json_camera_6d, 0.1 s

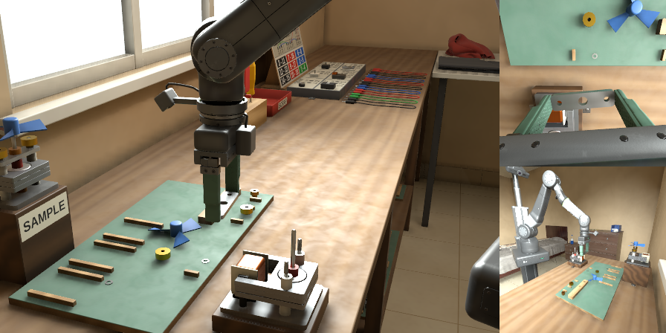R -39 49 804, -1 94 35, 25 -34 91, 85. Base. Camera 466, 0 -94 -35
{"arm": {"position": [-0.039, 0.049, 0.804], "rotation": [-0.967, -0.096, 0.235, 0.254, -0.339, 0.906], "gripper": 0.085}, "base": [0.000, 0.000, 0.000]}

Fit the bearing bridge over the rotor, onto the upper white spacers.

{"arm": {"position": [-0.002, 0.047, 0.763], "rotation": [-0.958, -0.097, 0.270, 0.287, -0.331, 0.899], "gripper": 0.075}, "base": [0.000, 0.000, 0.000]}
